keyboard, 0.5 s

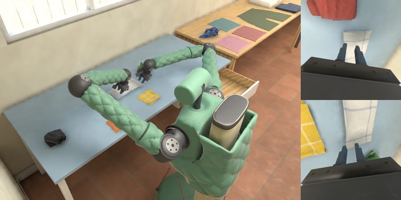R -83 1164 1568, -31 90 31, -73 -43 53, 25. L -239 1158 1433, -27 91 31, -54 -41 74, 25. Base. Camera 2031, -1 66 75, 100 1 0

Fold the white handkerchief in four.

R> d7 r19 w1 k4 q14 l11 z8 L> a25 r28 w20 k12 e12 l6 z7
